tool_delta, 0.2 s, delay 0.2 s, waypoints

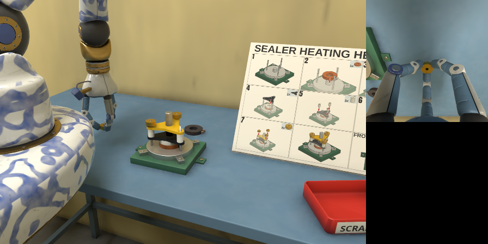R -220 349 804, 0 100 0, -61 0 79, 20, tips 0 -17 146, 15 9 147, -16 9 147. Base. Camera 404, 0 39 92, 100 0 0

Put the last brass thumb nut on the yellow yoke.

R474438457500501484486t500508497i488494494m512493494 B500500500
